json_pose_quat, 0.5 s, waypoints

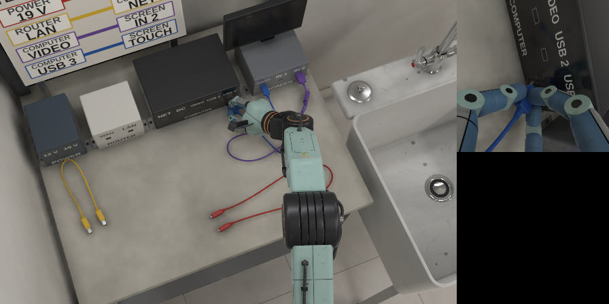R 659 -207 47, 76 24 -61, 55 -73 40, 8, tips 0 -16 145, 3 1 144, -14 9 146. Base. Camera 83 145 1454, 31 -18 -93, -48 -88 1
{"arm": {"position": [0.659, -0.207, 0.047], "rotation": [0.046, 0.820, 0.363, 0.440], "gripper": 0.008, "thumb": [0.000, -0.016, 0.145], "index": [0.003, 0.001, 0.144], "middle": [-0.014, 0.009, 0.146]}, "base": [0.000, 0.000, 0.000]}

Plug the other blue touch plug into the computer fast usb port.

{"arm": {"position": [0.636, -0.204, 0.070], "rotation": [0.132, 0.845, 0.218, 0.471], "gripper": 0.000, "thumb": [0.000, -0.010, 0.142], "index": [0.002, 0.000, 0.143], "middle": [-0.007, 0.002, 0.142]}}
